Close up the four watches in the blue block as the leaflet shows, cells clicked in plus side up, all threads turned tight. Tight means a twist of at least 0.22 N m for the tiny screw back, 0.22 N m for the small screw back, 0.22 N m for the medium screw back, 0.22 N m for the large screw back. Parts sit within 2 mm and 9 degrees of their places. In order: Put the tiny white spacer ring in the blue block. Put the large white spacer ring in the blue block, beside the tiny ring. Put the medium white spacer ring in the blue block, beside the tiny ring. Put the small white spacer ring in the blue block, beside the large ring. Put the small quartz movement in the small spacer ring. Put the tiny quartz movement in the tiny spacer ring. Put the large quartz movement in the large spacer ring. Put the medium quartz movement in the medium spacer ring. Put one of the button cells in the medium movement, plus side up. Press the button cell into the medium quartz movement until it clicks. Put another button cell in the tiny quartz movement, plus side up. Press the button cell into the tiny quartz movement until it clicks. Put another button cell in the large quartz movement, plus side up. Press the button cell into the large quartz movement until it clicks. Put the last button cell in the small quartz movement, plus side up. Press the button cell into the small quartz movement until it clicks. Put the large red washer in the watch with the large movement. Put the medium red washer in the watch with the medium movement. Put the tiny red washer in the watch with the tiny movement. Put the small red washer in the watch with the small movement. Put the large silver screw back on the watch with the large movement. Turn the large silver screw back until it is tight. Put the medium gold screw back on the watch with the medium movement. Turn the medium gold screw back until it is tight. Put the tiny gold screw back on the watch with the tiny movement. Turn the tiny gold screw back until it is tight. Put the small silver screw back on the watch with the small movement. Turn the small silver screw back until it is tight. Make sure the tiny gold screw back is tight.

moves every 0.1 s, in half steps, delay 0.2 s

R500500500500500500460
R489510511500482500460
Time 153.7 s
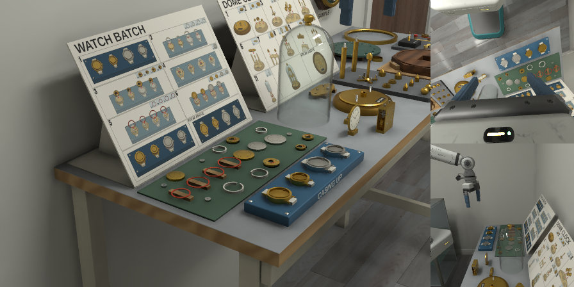C525 R569568525499600501420500440110e651484486

R472526529500452500460
R453546549498422500460
R442560563498402500460
R435566568500404500460
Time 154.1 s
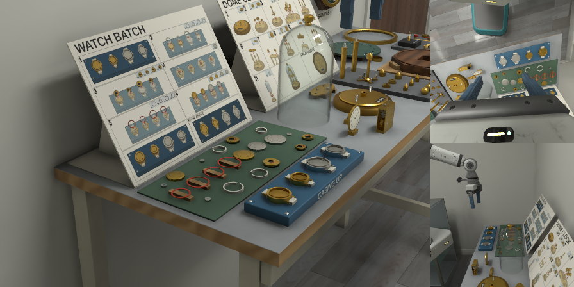C525 R567570528499600501430500429089e647485488

R435570568500418500464
R435572566500446500500
R437574569502476500500
R437574567
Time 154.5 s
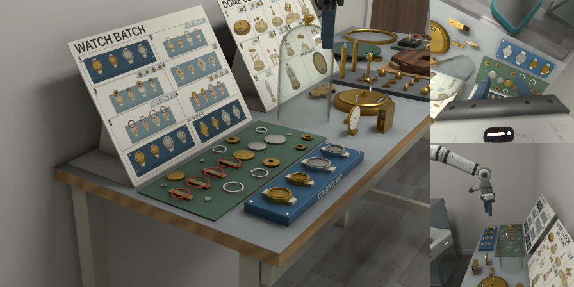C525 R553586543501600499492499400048e629489499

R440576563
R442580561
R442584561
R444588557
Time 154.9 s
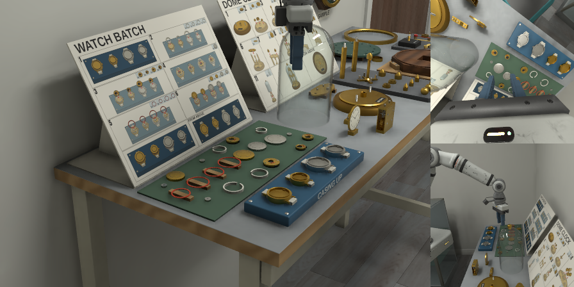C525 R540601557501600500498500400035e611498511

R449590552
R458590545
R467588534
R477574521
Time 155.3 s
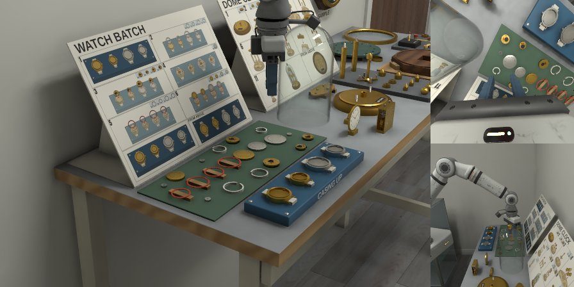C525 R531617567501600500498500400035e597512522

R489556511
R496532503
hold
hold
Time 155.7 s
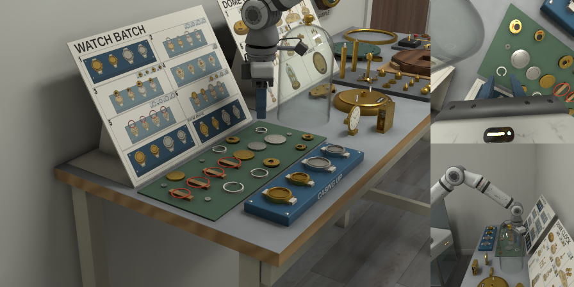C525 R526634573501600500498500400035e589522528

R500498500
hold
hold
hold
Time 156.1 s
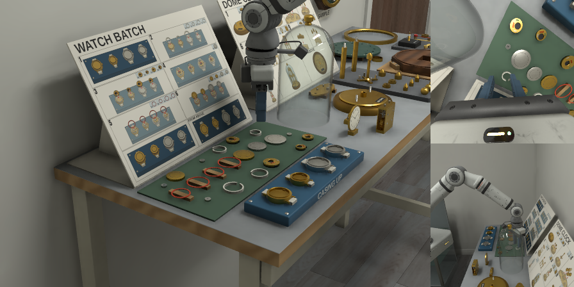C525 R526635573500600500498500400035e589523528

hold
R480496479500506500500
R461492461500510500500
R455496458500512500500
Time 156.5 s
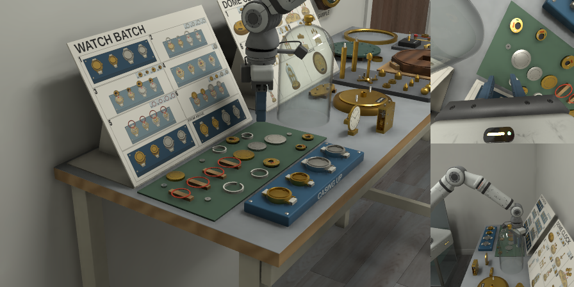C525 R526635572500600500497500400035e589523528

R468504470500510500500
R484506486
R493502493500502502500
R498498498500502502500
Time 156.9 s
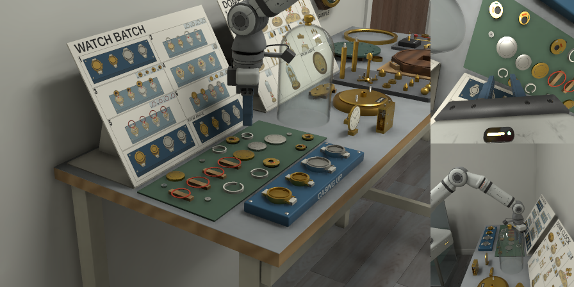C525 R518634566500600500490500401035e585525525

hold
hold
R504518502
R505532505
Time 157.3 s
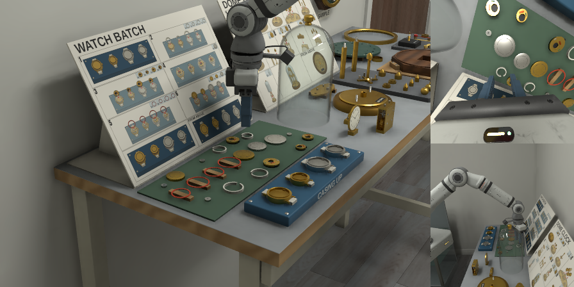C525 R517635565500600500489500401035e584525524

R504536502
R500528500
R500520498
R500514500
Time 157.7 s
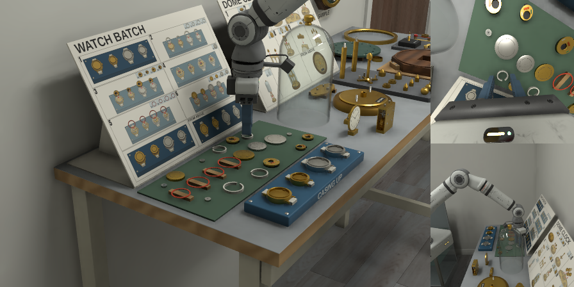C525 R518640565500600500489500401035e583527526

hold
hold
R500500500500500500492
hold
